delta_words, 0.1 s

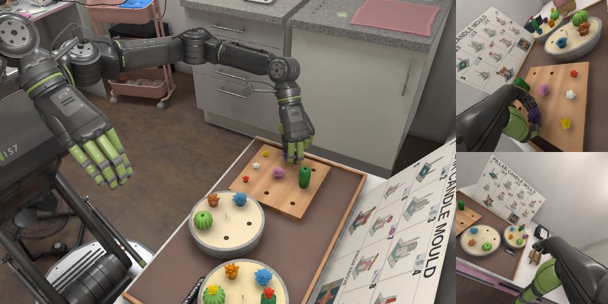R -236 426 474, 0 100 0, 79 0 -61, 96, tips 15 -12 123, 21 106 124, 4 106 125, -13 107 122, -28 104 102. L 125 688 755, 0 100 -1, -25 0 97, 30, tips 15 -24 124, 24 -68 125, 6 -69 125, -10 -40 62, -21 -39 56. Camera 738, -4 66 75, 100 6 0

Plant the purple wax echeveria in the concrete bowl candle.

R right 0 tipaway 0 L up 14 close 15t501488498i499507499m500505498r500500497l501499498
